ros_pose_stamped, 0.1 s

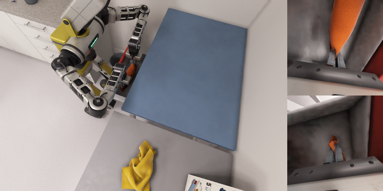R 302 -71 758, 0 0 -100, -100 1 0, 4. L 303 140 757, 0 0 -100, -100 1 0, 5. Base. Camera 597 -541 1719, -12 42 -90, 94 34 3
right_pose: {position: {x: 0.3017, y: -0.0705, z: 0.7576}, orientation: {x: 0.705, y: -0.709, z: 0.000, w: 0.001}}
right_gripper: {position: 0.0041}
left_pose: {position: {x: 0.3028, y: 0.1400, z: 0.7569}, orientation: {x: 0.704, y: -0.710, z: 0.001, w: 0.001}}
left_gripper: {position: 0.0047}
base: {forward: 0.0000, left: 0.0000, turn_left: 0.000}

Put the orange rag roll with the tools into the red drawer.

right_pose: {position: {x: 0.3106, y: -0.0698, z: 0.7411}, orientation: {x: 0.705, y: -0.709, z: 0.000, w: 0.000}}
right_gripper: {position: 0.0000}
left_pose: {position: {x: 0.3131, y: 0.1393, z: 0.7406}, orientation: {x: 0.703, y: -0.711, z: 0.002, w: 0.000}}
left_gripper: {position: 0.0000}
base: {forward: 0.0001, left: 0.0001, turn_left: 0.000}
